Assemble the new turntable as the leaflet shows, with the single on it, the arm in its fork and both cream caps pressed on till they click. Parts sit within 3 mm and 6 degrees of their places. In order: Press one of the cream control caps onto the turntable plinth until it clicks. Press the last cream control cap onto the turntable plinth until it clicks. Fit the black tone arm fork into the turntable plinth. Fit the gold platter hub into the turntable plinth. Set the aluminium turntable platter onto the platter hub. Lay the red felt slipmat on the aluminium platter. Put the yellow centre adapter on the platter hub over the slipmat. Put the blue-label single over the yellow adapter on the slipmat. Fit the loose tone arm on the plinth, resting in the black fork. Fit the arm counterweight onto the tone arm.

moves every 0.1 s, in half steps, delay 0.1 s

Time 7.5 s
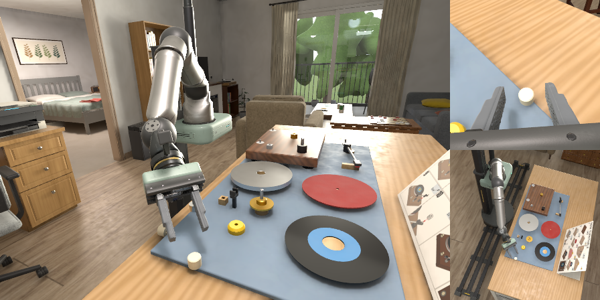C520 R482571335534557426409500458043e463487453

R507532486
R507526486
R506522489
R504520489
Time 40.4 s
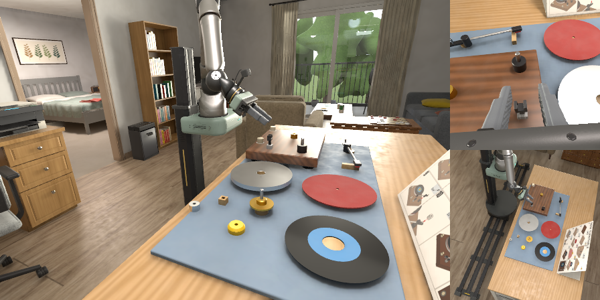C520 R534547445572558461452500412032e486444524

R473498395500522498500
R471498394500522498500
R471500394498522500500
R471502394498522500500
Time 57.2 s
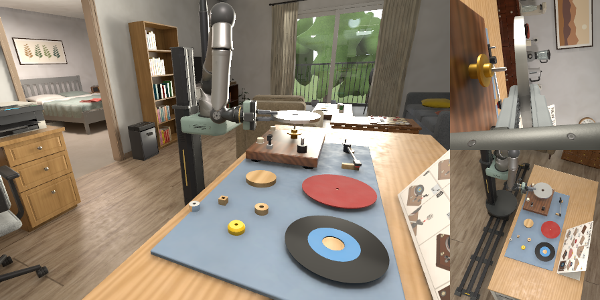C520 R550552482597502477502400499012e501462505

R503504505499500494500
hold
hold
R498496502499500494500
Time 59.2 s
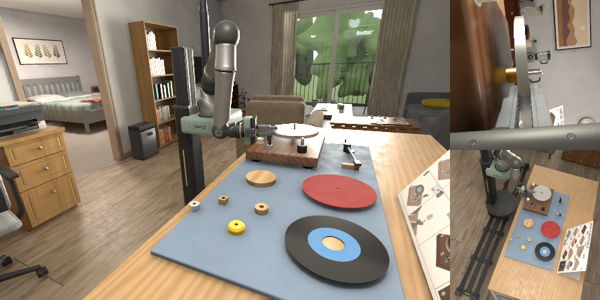C520 R551566483597499477498400500012e503477494

hold
hold
hold
R493502504
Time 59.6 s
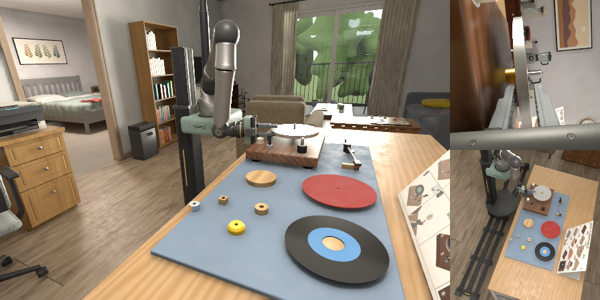C520 R551565483597499478499400500022e503476494

R481500506
R471500506e470502494
R467498507e454500493
R467494509e455494497
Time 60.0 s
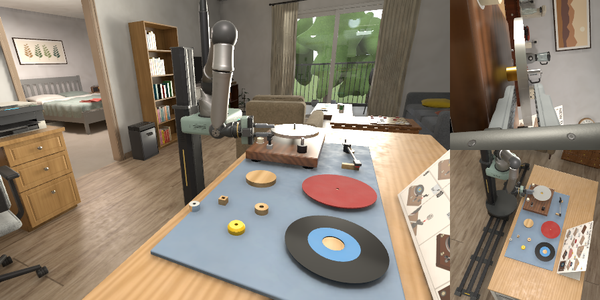C520 R546566484597498477498400500022e497476493

R471488508e468490502
R480490504
R492494502
R498498500
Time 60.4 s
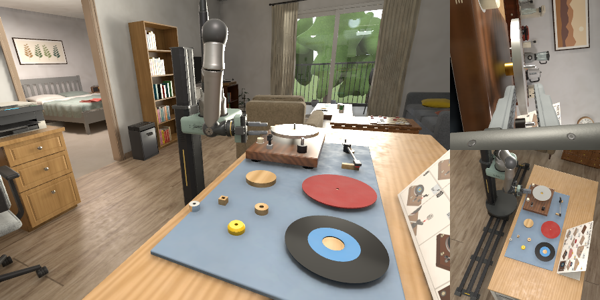C520 R541564485597499477498400500022e492474494

hold
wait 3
R500502500
hold
hold
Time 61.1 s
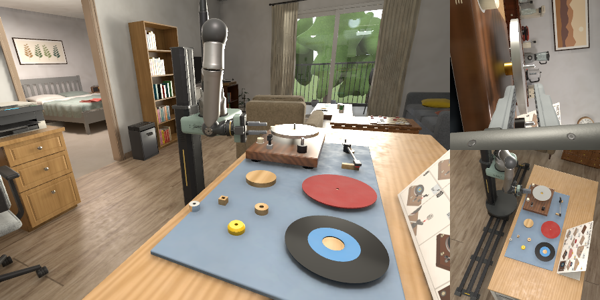C520 R541564485597499478498400500022e492475493

hold
R500484500
R500468500
R500466502
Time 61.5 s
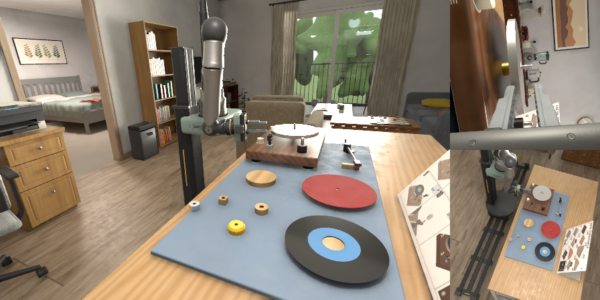C520 R540560485597498478498400500022e492471496

R500472500
R500482500
R500494500
hold
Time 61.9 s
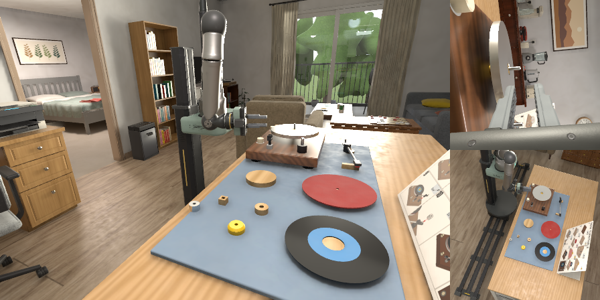C520 R541556486597499478498400500022e492467499

hold
B500499500
B500493500
B500481500
B500468500
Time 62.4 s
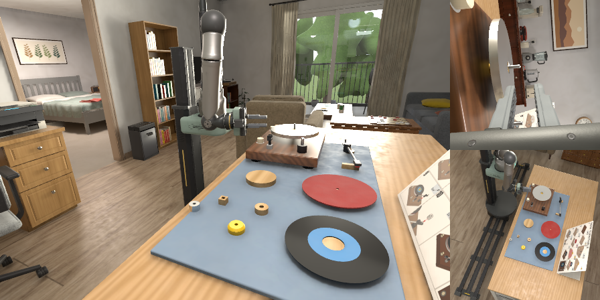C520 R539556482597499477498400500022e490467495

B500457500
B500449499
B500442499
B500439499
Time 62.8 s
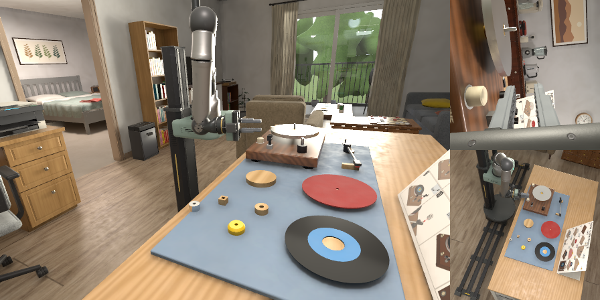C520 R529556462597499477498400500022e481467476

B500439500
B500442500
B499447500
B499455499
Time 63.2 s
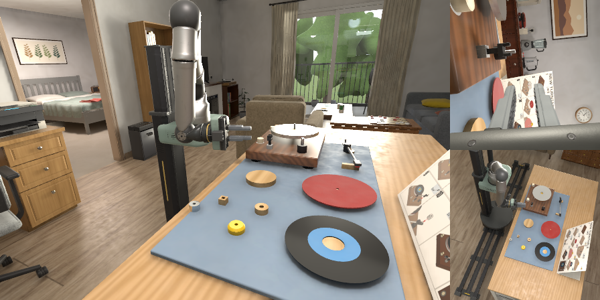C520 R517556436597498477498400500022e469467452

B501465499
B501477500
B499490500
hold
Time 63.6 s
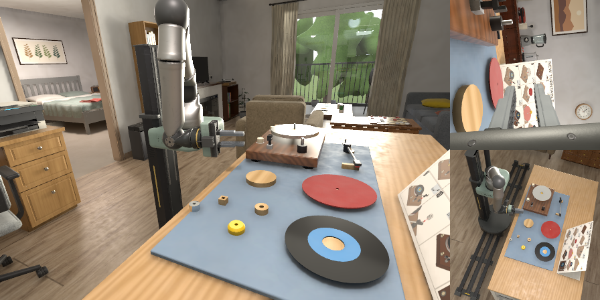C520 R513556428597498477498400500022e464467442

hold
hold
hold
hold
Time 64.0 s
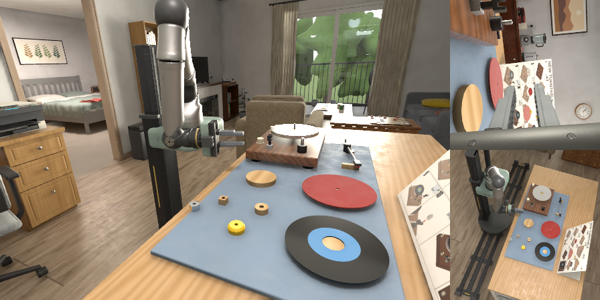C520 R513556429597498477498400500022e464467442

R514502487501498506509
R531504469503496514526
R550504453502496520500
R562506441503496526519
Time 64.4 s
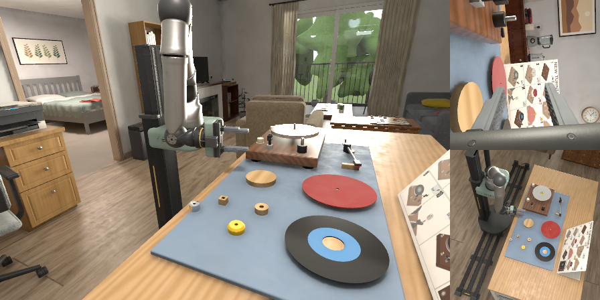C520 R519557422598508480507400498048e469463446

R568508433504494530500
R570508431504492532521
R568508431505492534500
R565508436505494534522
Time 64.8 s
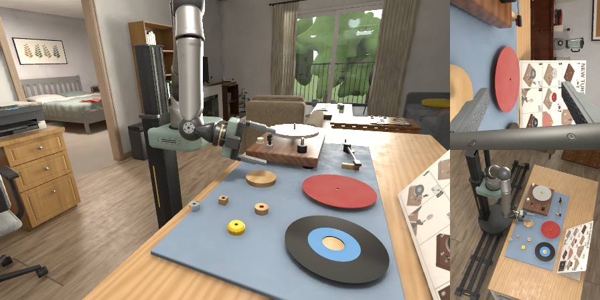C520 R535559407594531486531405496088e478458453

R558510444505494534500
R553510447505494534500
R551512447503496524500
R549518451502498510500
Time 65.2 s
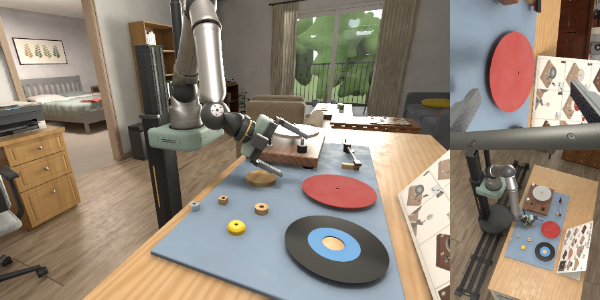C520 R547561395585552492551414495110e486460455

R537530470501500504500
R522534489
R510522498
hold
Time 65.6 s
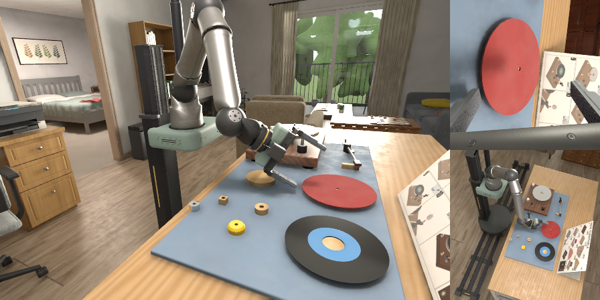C520 R553567391584553492553415495110e490466451

hold
R498500502
R500502502
R504510501
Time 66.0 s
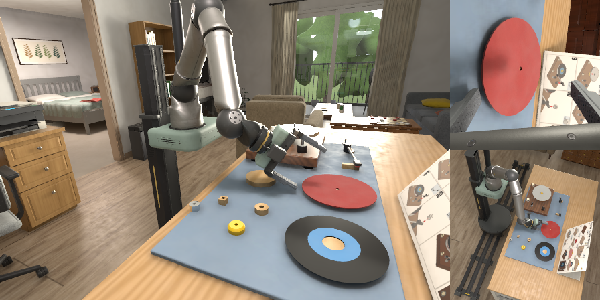C520 R553567391584553492553415495110e490466451

R509520502
R510518500
R512510500
R512506500
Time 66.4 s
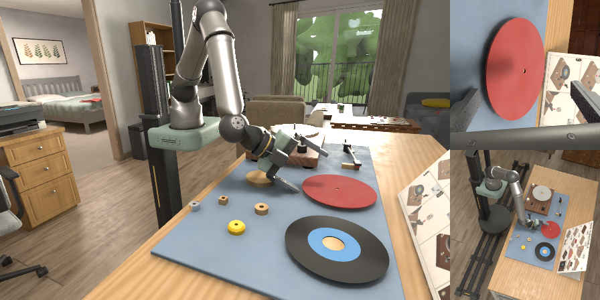C520 R555570391584553492553415495110e491468450

R512504500
R514502499
R516502499499500496500
R508496500499500484500
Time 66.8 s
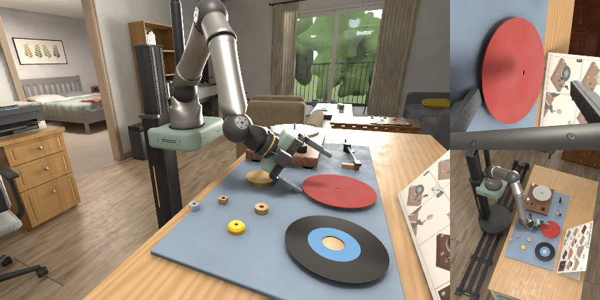C520 R557570391584553492553415495110e492468450

R498492500496500472500
R489488498495500466500
R488488500497500464500
R488490500496500462500
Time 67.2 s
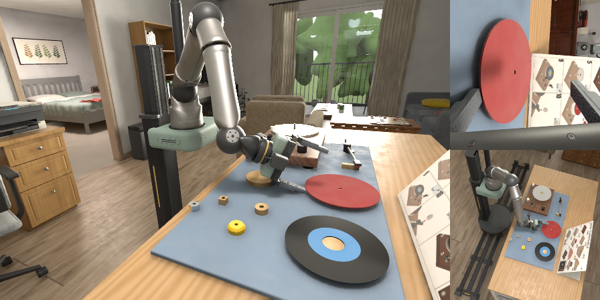C520 R556568391594532491532405497110e487473444

R488492500496500462500
R490494500497500466500
R492496500498500470500
R498496500498500480500
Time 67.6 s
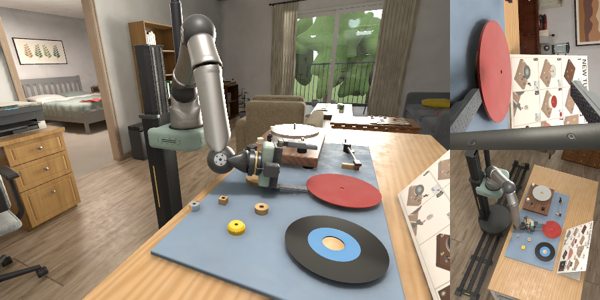C520 R554567391599506490506400499110e482483436

R504496501498500490500
R510492500500500498500
R514492497500500502500
R518492498501500504500
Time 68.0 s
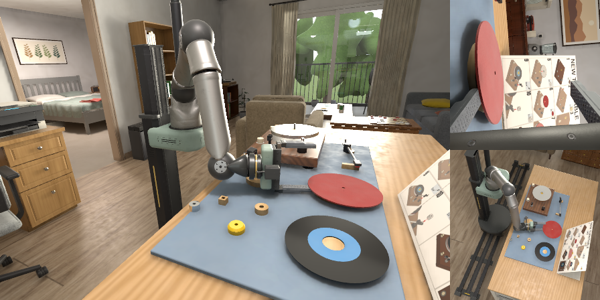C520 R556565391599503490503400500110e482484436

R518498498501500506480
R514504499502500508500
R510508500500500512473
R510512498501500514500
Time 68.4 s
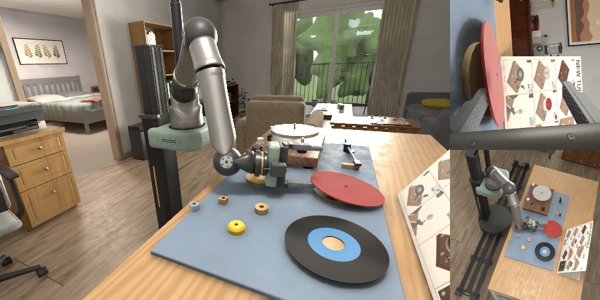C520 R559566391599511490511401499065e484482437

R508514498501500516474
R506514499501500516500
R504514501501500516472
R502514502502500518500
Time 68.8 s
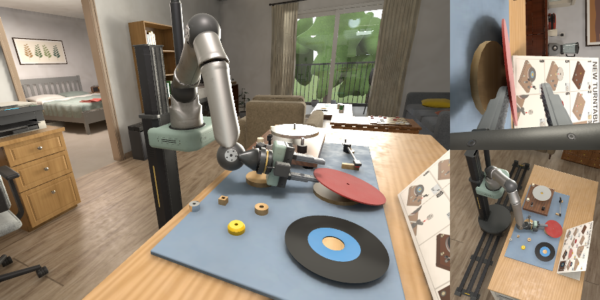C520 R560569391597521491521402498012e487479440

R500512500502500518500
R500508500502500510500
hold
hold
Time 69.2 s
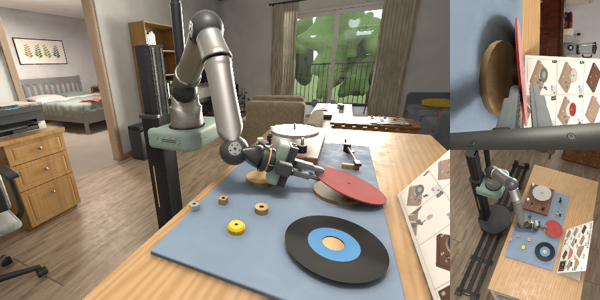C520 R560571391595529491529404497011e488477442

R500500500500500500489
R500500500
hold
hold
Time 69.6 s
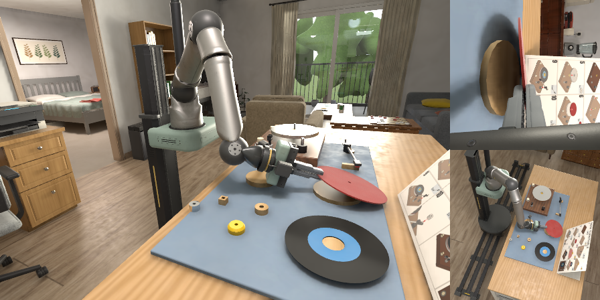C520 R560571391595529491529404497002e488477442

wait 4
R500500502
hold
hold
hold
R500484500498500492500
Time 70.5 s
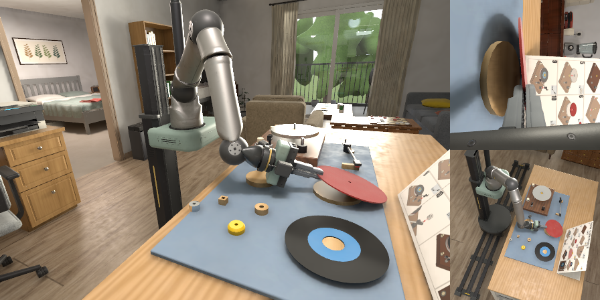C520 R560571391595529491529404497002e488477442

R500466500499500484500
R499450506499500476500
R502436518499498474500
R496430542498492482500
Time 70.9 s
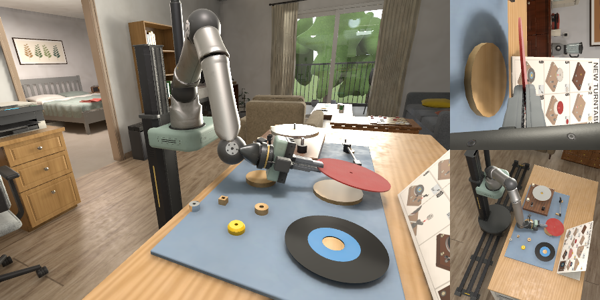C520 R560563392598516491516401498002e485475441

R493428567499486494500
R490436584500484498500
R488446594500484500500
R486462603500482500500
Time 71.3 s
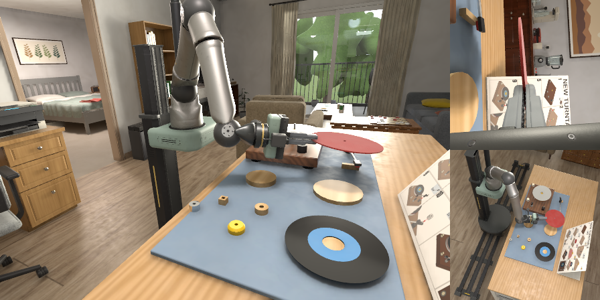C520 R559548407599510500510401500002e481462451

R485474611500476500500
R486486613500474500500
R486492615500476500500
R487498617502476500500
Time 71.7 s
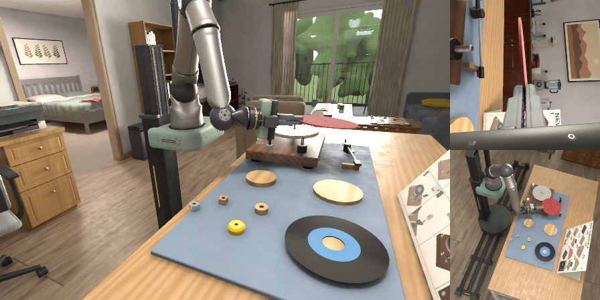C520 R555542432598510516510401502002e480454459

R484502615502474500500
R484506615500472500500
R484510613500474500500
R485524599500480500500
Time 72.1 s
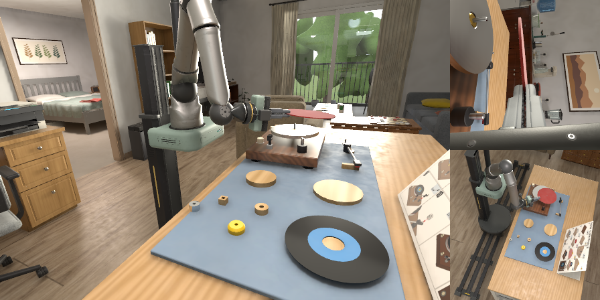C520 R552543457593510534510401503002e481451463

R487538578500486500500
R493546546
R498544521
R499528506
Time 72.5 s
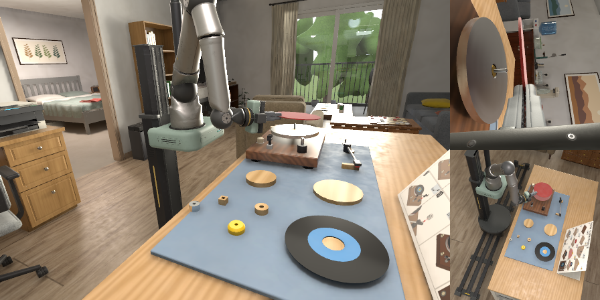C520 R550551471591510541509400504002e485457457

hold
hold
hold
R500508498
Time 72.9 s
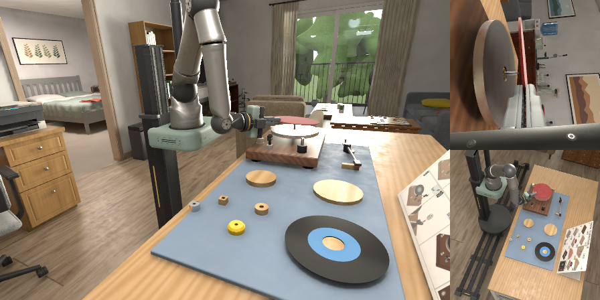C520 R550553472590510542509401504002e486458457

R499514496
R499514496
R500512500
R500512500
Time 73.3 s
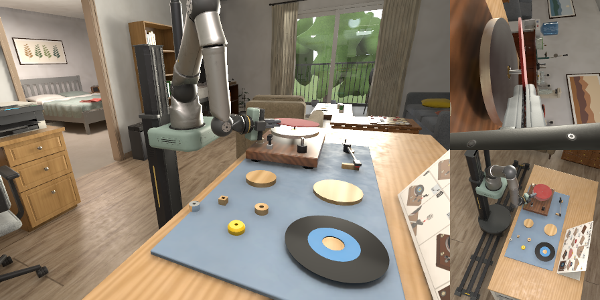C520 R550556471590510542509400504002e487461454

R500512500
R500514500498500502500
R500512500
hold
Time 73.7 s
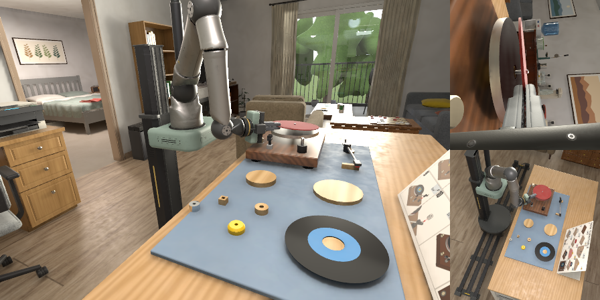C520 R550559471590511542510401505002e488463453

hold
hold
R500500500500500500515
hold
hold
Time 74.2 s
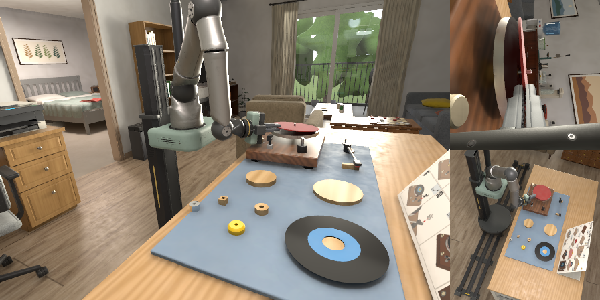C520 R550559471590511542510401505016e488463453

hold
R496500499
R489500494
R484500491
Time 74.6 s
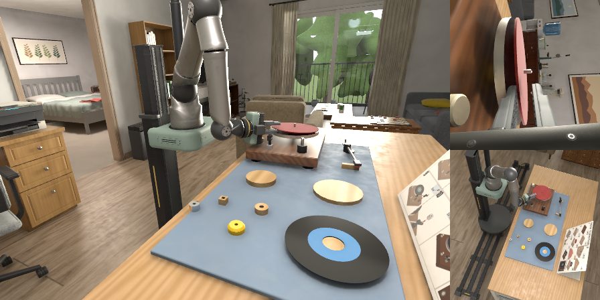C520 R548559471590511542510401505017e487463452

R482498491
R480494492
R478490490
R482490491
